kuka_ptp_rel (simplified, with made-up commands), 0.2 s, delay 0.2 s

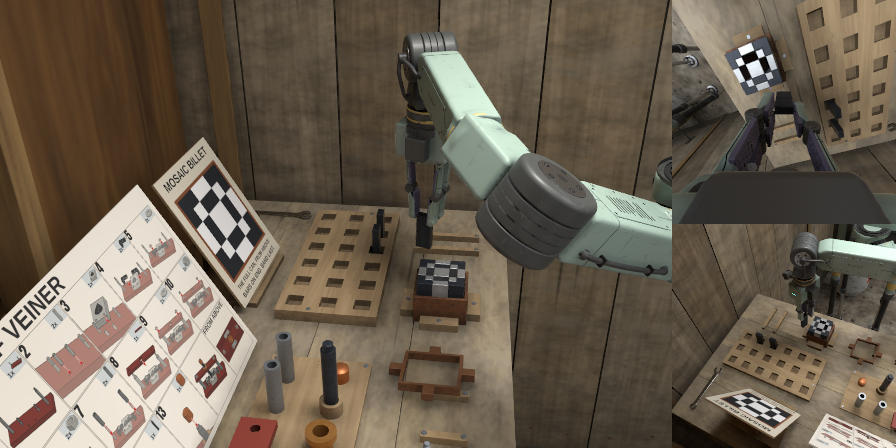R joints -48 113 68 115 60 98 37, 600 -109 155, 1 0 -100, 94 -35 1, 24. Torso joints 557. Base. Camera 541 889 675, 18 -86 -48, -98 -18 -4

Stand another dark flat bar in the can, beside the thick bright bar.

PTP_REL {A1 -5.23, A2 -0.34, A3 -1.35, A4 2.79, A5 -0.79, A6 -0.53, A7 -4.68}
GRIP(0.0)
